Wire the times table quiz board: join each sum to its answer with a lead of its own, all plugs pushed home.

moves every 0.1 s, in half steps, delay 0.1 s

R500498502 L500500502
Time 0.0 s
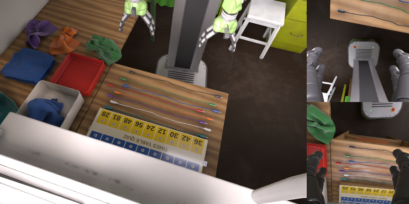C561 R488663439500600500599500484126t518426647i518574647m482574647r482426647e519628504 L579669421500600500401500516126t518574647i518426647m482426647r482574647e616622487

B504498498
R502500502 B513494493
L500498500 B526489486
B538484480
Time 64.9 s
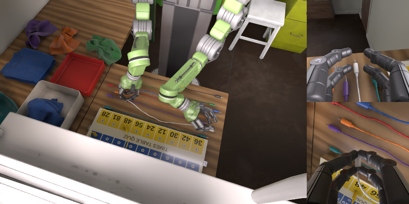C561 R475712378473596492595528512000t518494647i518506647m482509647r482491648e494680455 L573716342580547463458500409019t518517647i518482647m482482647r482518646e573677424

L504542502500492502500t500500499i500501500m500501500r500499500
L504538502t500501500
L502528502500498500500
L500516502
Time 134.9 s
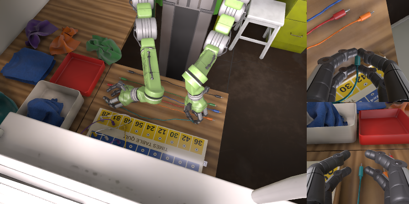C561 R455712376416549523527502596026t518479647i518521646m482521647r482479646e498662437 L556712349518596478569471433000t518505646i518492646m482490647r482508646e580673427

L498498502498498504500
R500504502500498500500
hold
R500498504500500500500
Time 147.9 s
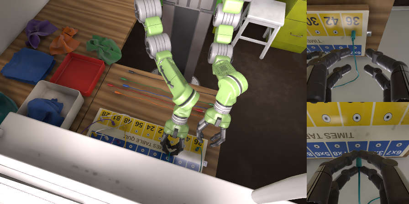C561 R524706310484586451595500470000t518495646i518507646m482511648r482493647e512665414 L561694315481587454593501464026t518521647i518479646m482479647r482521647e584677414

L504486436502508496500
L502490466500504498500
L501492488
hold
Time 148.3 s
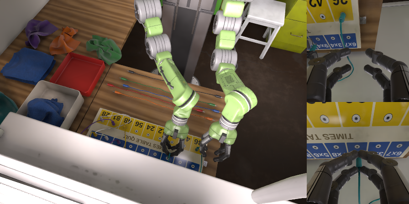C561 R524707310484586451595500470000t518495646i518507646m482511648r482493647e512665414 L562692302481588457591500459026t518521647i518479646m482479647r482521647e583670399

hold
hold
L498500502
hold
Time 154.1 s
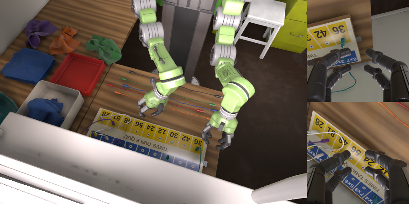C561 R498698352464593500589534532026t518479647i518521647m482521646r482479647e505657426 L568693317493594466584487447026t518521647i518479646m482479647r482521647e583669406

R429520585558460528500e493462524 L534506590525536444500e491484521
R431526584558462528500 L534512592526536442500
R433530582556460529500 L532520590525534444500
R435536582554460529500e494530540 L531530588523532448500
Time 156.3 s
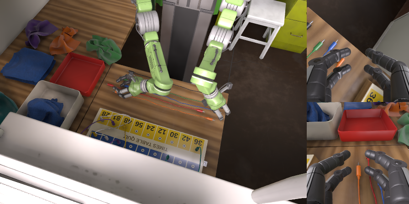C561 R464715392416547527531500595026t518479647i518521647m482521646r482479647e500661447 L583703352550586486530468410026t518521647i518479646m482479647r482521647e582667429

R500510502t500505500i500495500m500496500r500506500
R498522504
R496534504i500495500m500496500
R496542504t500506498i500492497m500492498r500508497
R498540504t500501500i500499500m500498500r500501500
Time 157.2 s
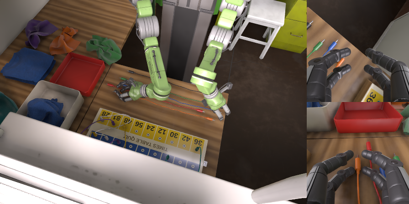C561 R463726393416547527531500595014t518485647i518515647m482515646r482485646e500667445 L583703352550586486530468410026t518521647i518479646m482479647r482521647e582667429

hold
hold
Rt500503500i500497500m500498501r500502501
Rt500505500i500495500m500496501r500504501
Rt500506500i500495500m500495500r500504500
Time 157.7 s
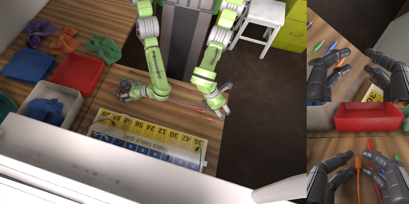C561 R464726393416547527531500595014t518486647i518515647m482515646r482485646e500668445 L583703352550586486530468410026t518521647i518479646m482479647r482521647e582667429

Rt500506500i500495500m500494500r500506500
Rt500506500i500495500m500493499r500506499
Ri500495500m500493499r500506500
Rt500503500i500495500m500492499r500505500
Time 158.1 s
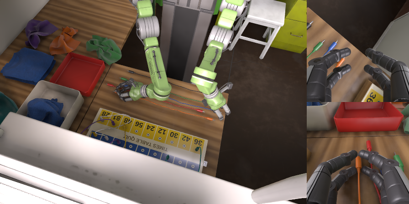C561 R464726393416547527531500595002t518492647i518510647m482514648r482490647e500667445 L583703352550586486530468410026t518521647i518479646m482479647r482521647e582667429

Rm500494499r500501500
Rt500505498i500494497m500491496r500505497
R496500502 L498500502
R498494502498500500500t500506497i500493496m500490496r500506497 L498500502500502498500
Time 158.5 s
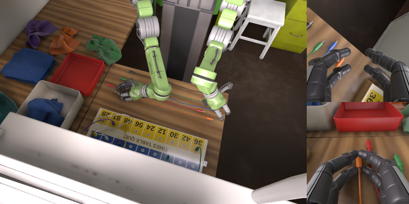C561 R464726393416547527531500595000t518494648i518507648m482513648r482493647e501667445 L583703352550586486530468410026t518521647i518479646m482479647r482521647e582667429

R498482502496502498500i500493497r500506498 L496502504
R502470504494504498500 L496502506502502498500
R504466502486510495500t500505498 L496504508502502498500
R506466502479518489500 L495504508502502496500
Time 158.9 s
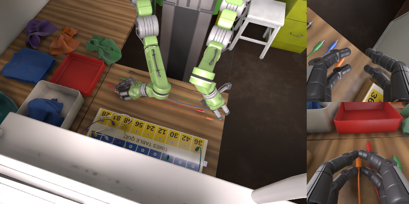C561 R464723393417549527532502595000t518495647i518507647m482511647r482493647e500666446 L582704352551585486529468410026t518521647i518479646m482479647r482521647e582667429

R508470500469526484500 L495506508502504496500
R510476497461532480500 L492506506502504496500
R512482499457534479500 L493506508504506494500
R514482499454536477500 L493506508505510492500
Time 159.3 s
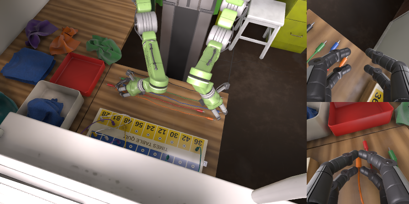C561 R466718392428563528548517586000t518495647i518507647m482511647r482493647e498664449 L581705353553584486526469409026t518521647i518479646m482479647r482521647e582667430

R514484501454538477500 L493506508509516485500
R514484501454538477500 L488508507515522477500
R516486499454536477500 L486508505518530469500
R516488499454536477500 L484510507522538463500
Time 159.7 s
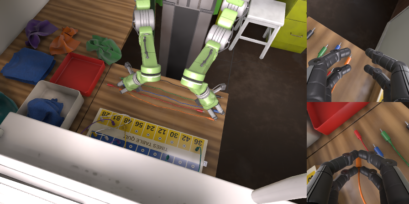C561 R469715392447582521572531562000t518495647i518507647m482511647r482493647e496665456 L579706355560579486513473405026t518521647i518479646m482479647r482521647e581667429

R516488499454536477500 L484514507524540460500
R518488499456536477500 L484518507522536463500
R516490499463530480500 L486524507518530471500
R512492499469526484500 L488528507515524477500
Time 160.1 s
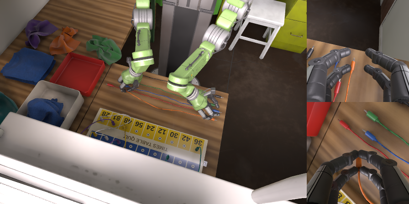C561 R473713391465594503590532530000t518495647i518507647m482511647r482493647e494671464 L576709355575563480482490402026t518521647i518479646m482479647r482521647e578666429

R510494499477518489500 L494526504509516485500
R506496500486510493500 L496520504504508494500
R504498500494504496500 L500512502
L500504502500500500500
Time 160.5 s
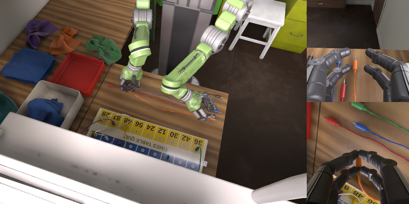C561 R475712390473596491595528512000t518495647i518507647m482511647r482493647e494675469 L575714356579556475469500405026t518521647i518479646m482479647r482521647e576668429

hold
hold
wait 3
R502500502
hold
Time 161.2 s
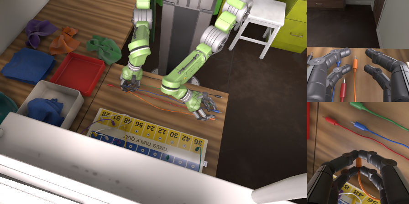C561 R476712390474596491595527512000t518495647i518507647m482511647r482493647e494675469 L575715356579556475469500405026t518521647i518479646m482479647r482521647e576668429

hold
hold
L506510504498504494500t500494500i500505500m500505500r500495500
L510522507495510488500
L513534509493510486500
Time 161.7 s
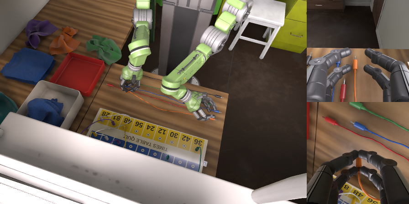C561 R476712390474596491595527512000t518495647i518507647m482511647r482493647e494675469 L576716356580553473468500405021t518518647i518481647m482481647r482519647e576669429

L510538507493508488500t500494498i500508498m500508498r500492498
L508538505498506494500t500500499i500501500m500501500r500499500
L504536504t500501500
L500526502i500498501
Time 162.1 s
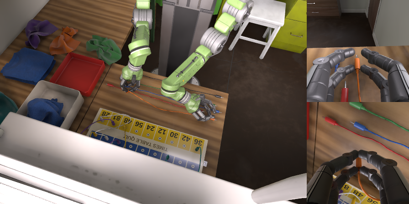C561 R476712390474596491595527512000t518495647i518507647m482511647r482493647e494675469 L577723357582547467462500407012t518514646i518486646m482486646r482513646e578673431

L500516502
L500506502
hold
hold
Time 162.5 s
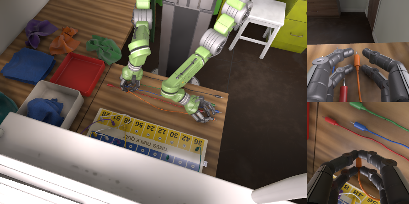C561 R476712390474596491595527512000t518495647i518507647m482511647r482493647e494675469 L577726357582547467462500407015t518515647i518485647m482485646r482515646e577674431

Lr500501500
Lt500497500i500503500m500502500r500498500
Lt500495500i500505500m500504500r500496500
Lt500495500i500505500
Lt500495500i500505500m500505500r500495500
Lt500495500i500505500m500506500r500495500
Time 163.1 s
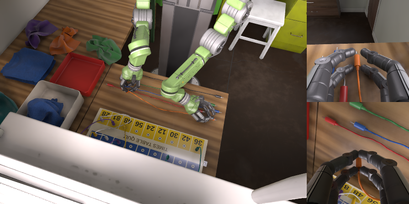C561 R476712390474596491595527512000t518495647i518507647m482511647r482493647e494675469 L577726357582547467462500407006t518511647i518488647m482485647r482513647e577674431

Lt500495500i500505500r500495500
L502504500t500496500i500505500m500507499r500495500
Lm500508499r500495500
Lm500506499r500499500
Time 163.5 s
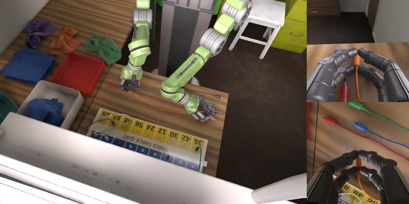C561 R476712390474596491595527512000t518495647i518507647m482511647r482493647e494675469 L577726358582547467462500407000t518506647i518492647m482487648r482508647e577674431

L504500500t500496498i500507497m500509496r500495497
R504498498 L502496500r500494497
R508498498 L500482500496498504500t500495497i500508496m500509496r500493497
R508498498 L498466504494494506500t500495498i500507497
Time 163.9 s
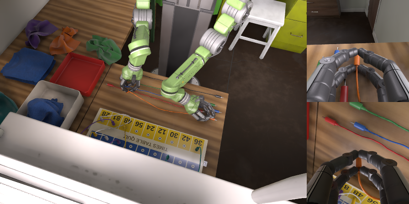C561 R476712390474596491595527512000t518495647i518507647m482511647r482493647e494675469 L577726357582547467462500407000t518506647i518493647m482489647r482507647e577674431

R506498502 L496460506493488514500
R504498502 L496462506491484519500
L498468504491484519500
L500480504495488512500
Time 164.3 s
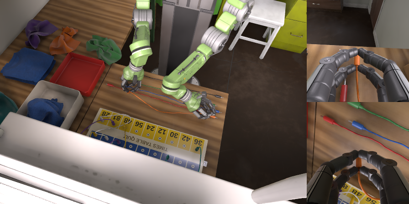C561 R477712389474596491595527512000t518495647i518507647m482511647r482493647e494675469 L576719358579553470469492405000t518506647i518494647m482489647r482507647e579672432

L500488502496494506500
hold
hold
hold
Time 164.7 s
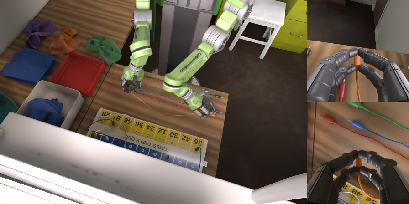C561 R477712389474596491595527512000t518495647i518507647m482511647r482493647e494675468 L576716358577557473475488404000t518506647i518494647m482489647r482507647e579670432

hold
hold
R502496500498502498500 L500494500498494506500
R502490498496502498500 L498488498495490514500
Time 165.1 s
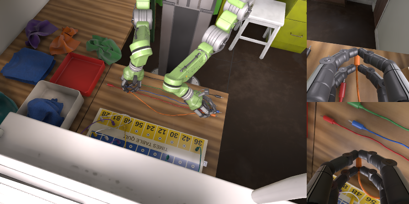C561 R477712389474596491595527511000t518495647i518507647m482511647r482493647e494675469 L576716358578557473475488404000t518506647i518494647m482489647r482507647e579670432

R504484496492504496500 L496478496489482525500
R506478494490506495500 L496470494484474533500
R505472490488508493500 L494462492479466543500
R505468488485508491500 L493458490477462550500
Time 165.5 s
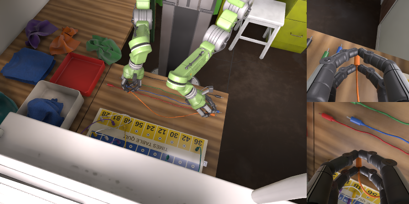C561 R478708388476596486597525507000t518495647i518507647m482511647r482493647e494675469 L575712357569569478493476403000t518506647i518494647m482489647r482507647e580669431

R507466486483510491500 L491456491477460552500
R507466486483510491500 L491456491477460552500
R507466486483510491500 L489458491475460552500
R507466488483508491500 L487458491475460552500
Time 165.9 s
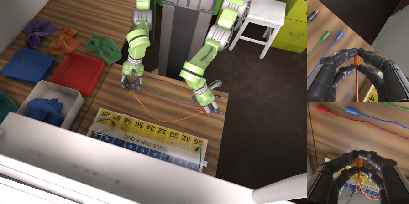C561 R479701384481595476598519497000t518495647i518507647m482511647r482493647e494675468 L572704355545587481531464412000t518506647i518494647m482489647r482507647e582668431

R507466488485508491500 L488460493477460552500
R507466486485510491500 L485460491477460552500
R514466475483510491500 L473462488477460554500
R522468463483508491500 L455464483477460552500
